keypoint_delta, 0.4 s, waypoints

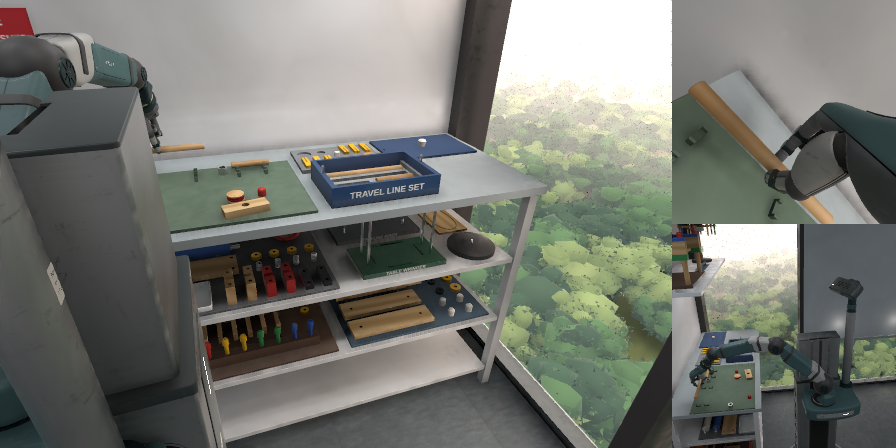R -482 360 1069, 15 99 5, -32 0 95, 4, tips 15 33 124, 16 61 125, 7 44 64. Base. Camera 460, 0 49 87, 100 -1 0

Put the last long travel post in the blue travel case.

R500480500499499505502500496t501510497i501490497m500500500 B500500500
